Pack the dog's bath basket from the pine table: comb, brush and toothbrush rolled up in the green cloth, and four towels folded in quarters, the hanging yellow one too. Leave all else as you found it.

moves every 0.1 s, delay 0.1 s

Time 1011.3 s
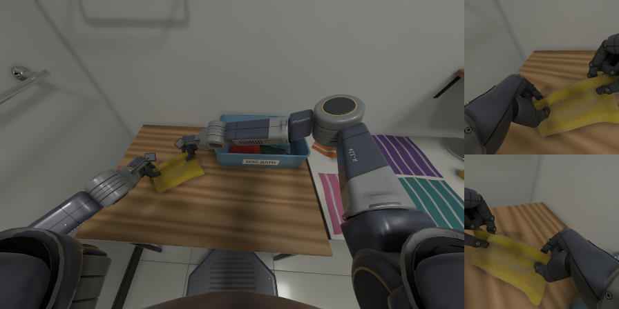C552 R456624346467593485445493583001t516537623i516562625m507545563r490543556l478542551e561556318 L430624328525593526560507420001t517463623i516439624m507455563r490457556l478458551e381584234 E500552

R515479491502511501500 L509480500502509501500
R518480490502511501500 L512480500502509501500
R520481490502511501500t502510497 L515480500502509501500
R523483490501510501500e516493496 L518482500502509501500
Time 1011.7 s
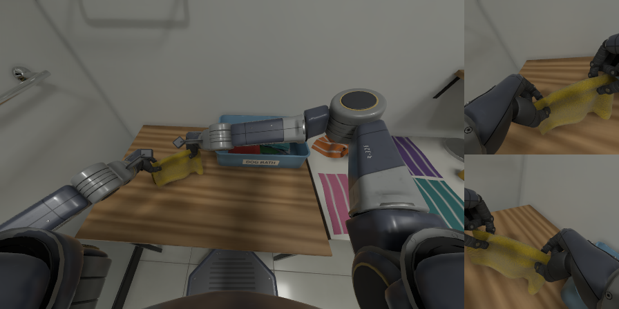C552 R462616343464593494459490590001t514537623i516561625m507545563r490543556l478542551e568551317 L434616329527593525548510413001t518463623i516440624m507455563r490457556l478458551e378576235 E500552

R524485490501510501500e517491495 L519485501502509501500
R525488490502510501500e517494495 L520488501502509501500
R527490490502510501500e518495494 L522489501502508501500
R530491490501509500500 L525490501502508500500
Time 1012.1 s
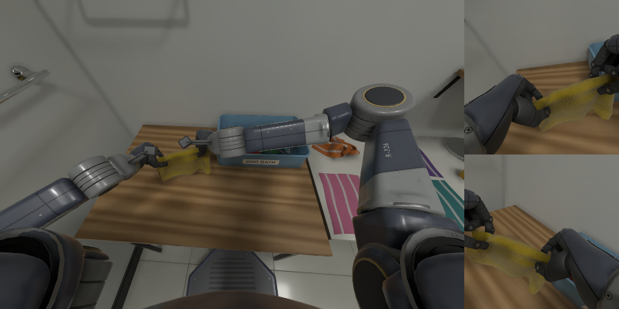C552 R473609339462592502473487595001t514538623i516561625m507545563r490543556l478542551e575548315 L443610329529593524536513408001t519463623i516440624m507455563r490457556l478458551e377572241 E500552

R534493490501509500500 L530492501501508500500e501498528
R536493490501509500500 L534493502501508500500e503498535
R538494490501509500500 L536494502501508500500e506502538
R539495491501509500500 L537495502501508500500e508502540
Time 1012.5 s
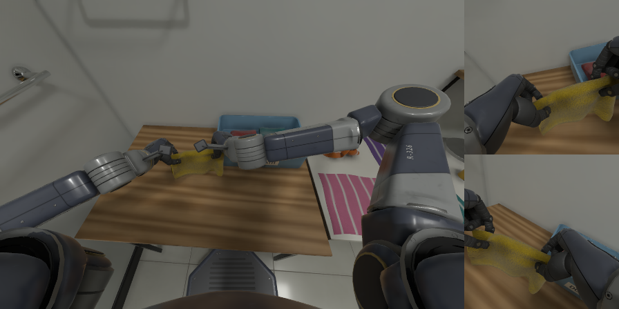C552 R487607336462592509487485598000t514538623i516561625m507545563r490543556l478542551e585546312 L456607330532592522524515404001t519463623i516440624m507455563r490457556l478458551e377572253 E500552

R538496493501509500500 L536496502501508501500
R536498495501508500500 L535497502502508501500
R534499496500507500500t503510497e525496482 L534498502502507500500
R532499497501505500500e524494480 L532499502501505500500
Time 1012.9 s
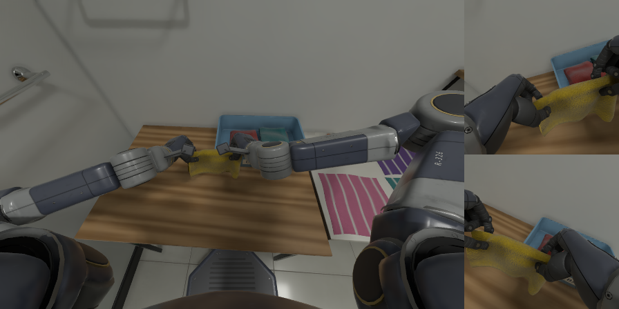C552 R503605333463592515500484599000t513538623i516561625m507545563r490543556l478542551e597545305 L472605332534592520513517402001t520463623i516440624m507455563r490457556l478458551e382573270 E500552

R531499498501504500500e523496478 L530499503501503500500
R531500498501505499500e524498478 L530499503501503500500
R530500498501505499500e521498478 L530500503501504500500
R530500499501504500500e522497474 L529500503502504500500
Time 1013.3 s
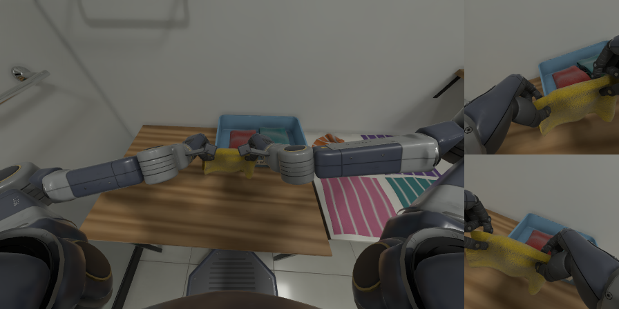C552 R517605333465592519507482598000t513538623i516561625m507545563r490543556l478542551e608543295 L485605333535592519507518402001t520463623i516440624m507455563r490457556l478458551e391574286 E500552

R529500499501504500500e522497473 L528499503502504500500
R526499499501504500500e518498475 L526499503501503500500
R516499498501503500500e510499485 L516499502500502499500
hold
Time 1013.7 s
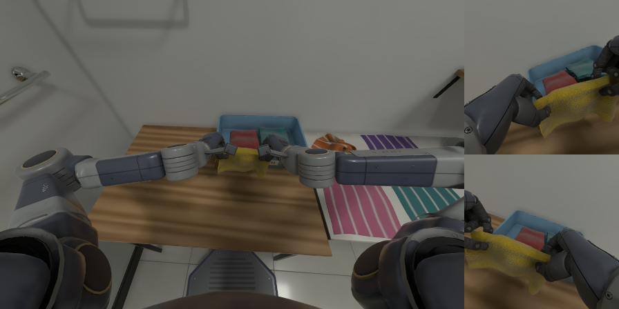C552 R528605333466591522513481597000t513538623i516561625m507545563r490543556l478542551e616542284 L497605335536592519502519402001t520463623i516440624m507455563r490457556l478458551e400575297 E500552

hold
hold
hold
hold
